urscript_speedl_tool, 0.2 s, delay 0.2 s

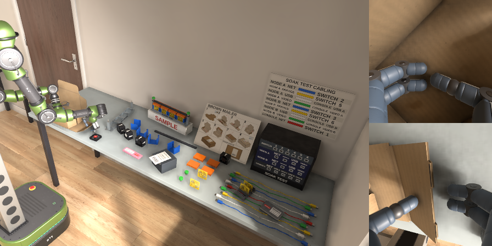R -610 1131 1622, -25 96 12, 86 28 -43, 39, tips 0 -26 128, 12 30 132, -12 30 131. L -843 1144 1755, 18 97 19, 28 13 -95, 4, tips 0 8 124, 12 -13 130, -12 -12 126. Base. Camera 1143, 4 54 84, 100 -7 0

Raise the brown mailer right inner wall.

speedl(in_tool([0.002, -0.033, -0.023, 0.22, 0.02, -0.01]), a=5) # right
rq_move(201) # right
set_thumb([0.000, 0.013, 0.000]) # right
set_index([0.000, -0.012, -0.001]) # right
set_middle([0.000, -0.012, 0.000]) # right
speedl(in_tool([-0.002, 0.001, -0.002, 0.00, 0.00, 0.00]), a=5) # left
rq_move(236) # left
set_thumb([0.000, 0.000, 0.000]) # left
set_index([0.000, 0.000, 0.000]) # left
set_middle([0.000, 0.000, 0.000]) # left
set_base([0.000, -0.001, 0.00])
